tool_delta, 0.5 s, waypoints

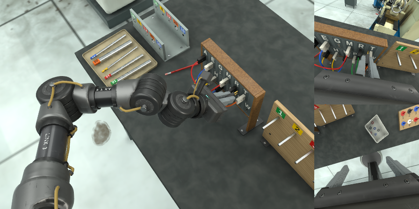R 184 645 50, 0 100 0, 49 0 -87, 110. L 105 831 499, 70 55 45, 54 -1 -84, 9. Base. Camera 1037, -11 86 51, 99 12 0

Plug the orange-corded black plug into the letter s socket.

R500500500 L446494537500501500491 B500500500
